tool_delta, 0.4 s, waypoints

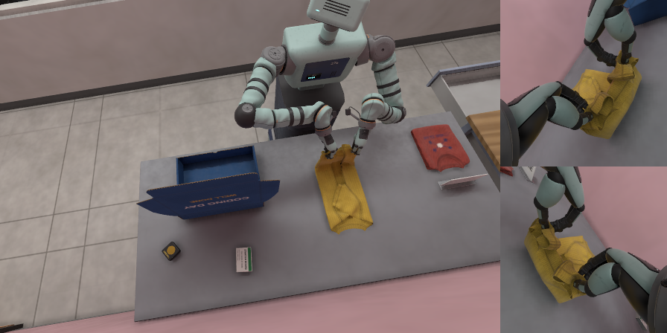R 283 949 470, 2 100 -3, 45 -3 -89, 3, tips 13 34 103, 17 49 105, 3 49 104. L 397 948 485, -1 100 -3, 18 3 98, 1, tips 14 -36 103, 17 -49 104, 3 -49 105. Base. Camera 1889, -5 92 40, 100 6 0

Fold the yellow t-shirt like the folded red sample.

R500502499500500500497t501512496i500491497m501498499 L499499499500500500499t501491496i500508497m500502499 B500500501
